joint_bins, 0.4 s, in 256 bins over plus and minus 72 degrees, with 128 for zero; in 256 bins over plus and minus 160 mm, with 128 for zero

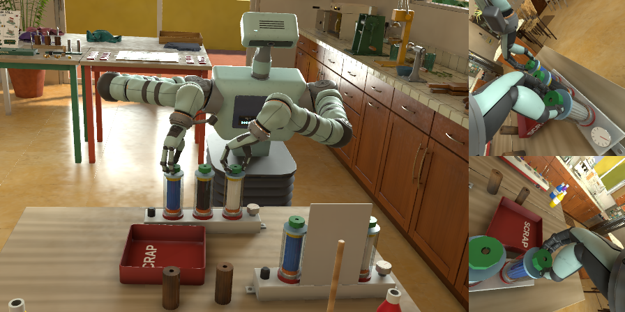R joints 86 85 -59 122 104 -115 128, 517 -308 988, 0 1 -100, 83 -56 0, 23, tips 1 22 103, 22 58 105, 6 59 105. L joints 94 14 -42 68 115 -98 3, 521 -137 989, 0 0 -100, 7 100 0, 24, tips 22 -21 104, 18 -61 106, 3 -55 104. Torso joints 173. Base. Camera 1753 -337 1518, -92 14 -37, 13 99 7

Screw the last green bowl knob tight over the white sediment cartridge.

129 127 127 128 130 125 133 22 130 124 130 128 129 128 128 131 130 128 128 129 126 130 126 125 29 125 129 128 128 128 128 129 127 129 128 128 128 128
